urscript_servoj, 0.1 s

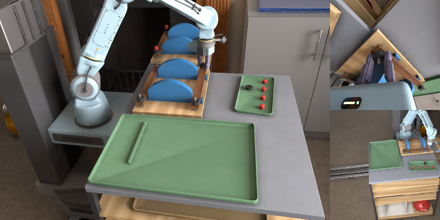R joints -22 25 -2 99 -17 66 120, 525 176 59, 0 0 -100, 88 -48 0, 25. Torso joints 238. Base. Camera 638 -971 654, -21 79 -58, 98 21 -6
servoj([-0.3875, 0.4406, -0.0347, 1.7228, -0.2943, 1.1494, 2.1011])
rq_move(167)
set_torso([0.238])
set_base([0.000, 0.000, 0.0000])

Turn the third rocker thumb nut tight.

servoj([-0.4145, 0.4376, -0.0782, 1.7320, -0.2695, 1.1431, 2.2501])
rq_move(255)
